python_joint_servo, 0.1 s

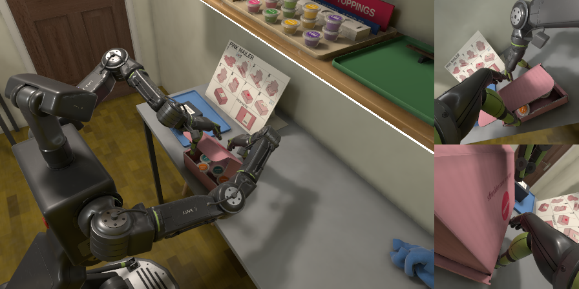R joints 74 10 -59 41 98 -79 -67, 598 -29 854, -4 9 -99, 0 100 9, 95, tips 15 -8 124, 21 102 125, 4 102 125, -13 103 122, -27 100 105. L joints 110 19 -100 112 64 -83 97, 474 3 977, 9 1 -100, -100 -1 -9, 96, tips 15 13 123, 21 -104 125, 4 -106 125, -13 -107 122, -28 -105 102. Torso joints 347. Base. Camera -25 -697 1775, 45 58 -68, 79 -62 0
right.servo_j([1.284, 0.180, -1.032, 0.717, 1.710, -1.376, -1.166])
right.gripper.move(0.095)
right.move_thumb(0.015, -0.008, 0.124)
right.move_index(0.021, 0.102, 0.125)
right.move_middle(0.004, 0.102, 0.125)
right.move_ring(-0.013, 0.103, 0.122)
right.move_little(-0.027, 0.100, 0.105)
left.servo_j([1.926, 0.335, -1.749, 1.960, 1.113, -1.453, 1.687])
left.gripper.move(0.096)
left.move_thumb(0.015, 0.013, 0.123)
left.move_index(0.021, -0.104, 0.125)
left.move_middle(0.004, -0.106, 0.125)
left.move_ring(-0.013, -0.107, 0.122)
left.move_little(-0.028, -0.105, 0.102)
torso.move(0.347)
base.move(0.000, 0.000, 0.000)

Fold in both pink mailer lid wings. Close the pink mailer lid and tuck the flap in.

right.servo_j([1.283, 0.180, -1.032, 0.718, 1.710, -1.377, -1.164])
right.gripper.move(0.096)
right.move_thumb(0.015, -0.009, 0.123)
right.move_index(0.021, 0.101, 0.125)
right.move_little(-0.027, 0.101, 0.105)
left.servo_j([1.898, 0.332, -1.772, 1.946, 1.065, -1.435, 1.692])
left.move_thumb(0.015, 0.012, 0.123)
left.move_index(0.021, -0.106, 0.125)
left.move_little(-0.028, -0.105, 0.103)
